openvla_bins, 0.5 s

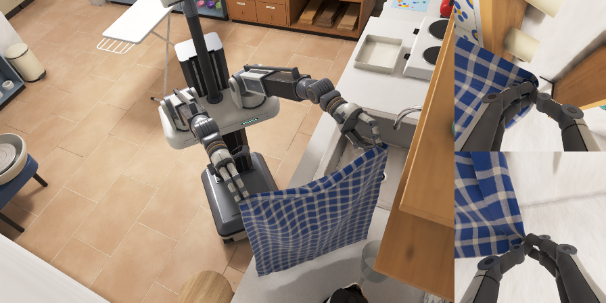R 37 117 930, 40 73 -55, -24 -50 -83, 0, tips 0 -5 144, 12 2 146, -12 2 146. L 397 -19 951, 45 68 -58, 22 -71 -67, 0, tips 0 6 144, 12 -4 146, -12 -4 147. Camera 2336, -17 -60 -78

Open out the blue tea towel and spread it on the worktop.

128 128 128 128 128 128 0 128 128 128 128 128 128 128 128 128 128 128 128 128 128 128 0 128 128 128 128 128 128 128 128 128
